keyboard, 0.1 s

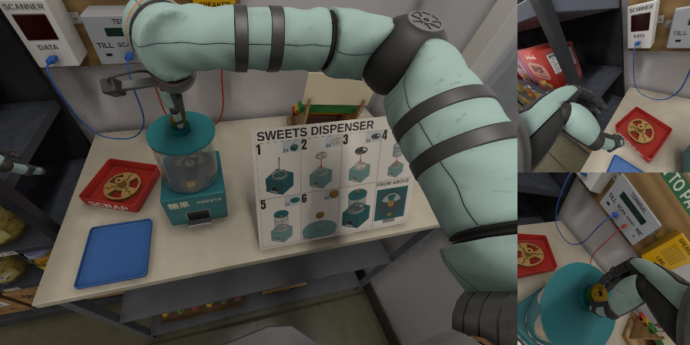R -149 282 384, 0 100 0, -32 0 95, 23, tips 11 21 104, 18 57 106, 3 55 105. L -369 289 257, 25 82 51, 90 -1 -44, 46, tips 13 -10 105, 18 -68 105, 3 -69 105. Base. Head -19 42. Camera 568, 3 75 66, 100 -4 0

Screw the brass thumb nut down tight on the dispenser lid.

R> e11 x14
